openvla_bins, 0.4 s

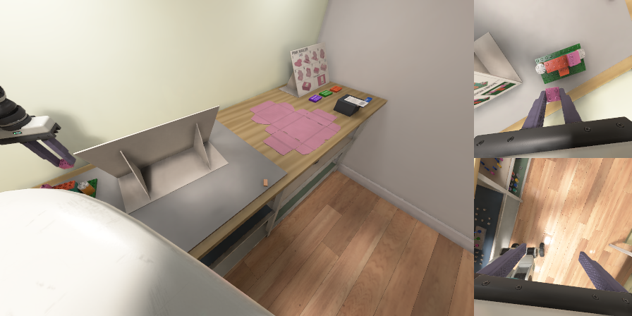R 443 204 161, 0 70 72, 77 46 -44, 128. L -601 11 581, -3 64 77, -96 18 -19, 31. Base. Head 30 46. Camera 564, 0 -70 -72

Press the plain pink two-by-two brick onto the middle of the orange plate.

128 128 128 128 128 128 255 124 138 117 130 78 47 0 128 128 128 128 128
